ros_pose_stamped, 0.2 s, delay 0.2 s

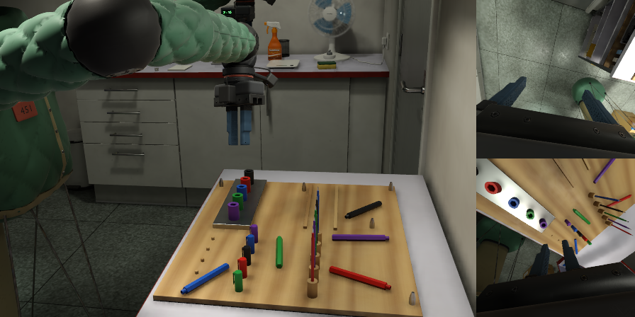R 635 -16 207, 3 -32 -95, 82 -54 21, 26. L 538 691 320, 0 0 -100, 0 -100 0, 110. Base. Camera 842 -1095 555, -18 92 -34, 98 18 -4
right_pose: {position: {x: 0.6355, y: -0.0158, z: 0.2066}, orientation: {x: 0.875, y: 0.456, z: -0.063, w: 0.151}}
right_gripper: {position: 0.0258}
left_pose: {position: {x: 0.5379, y: 0.6914, z: 0.3196}, orientation: {x: 1.000, y: 0.000, z: -0.001, w: 0.000}}
left_gripper: {position: 0.1100}
base: {forward: 0.0000, left: 0.0000, turn_left: 0.000}

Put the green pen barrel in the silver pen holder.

right_pose: {position: {x: 0.6784, y: -0.0635, z: 0.1582}, orientation: {x: 0.972, y: 0.021, z: 0.020, w: 0.232}}
left_pose: {position: {x: 0.5379, y: 0.6917, z: 0.3194}, orientation: {x: 1.000, y: 0.000, z: 0.000, w: 0.000}}
base: {forward: 0.0000, left: 0.0002, turn_left: 0.000}
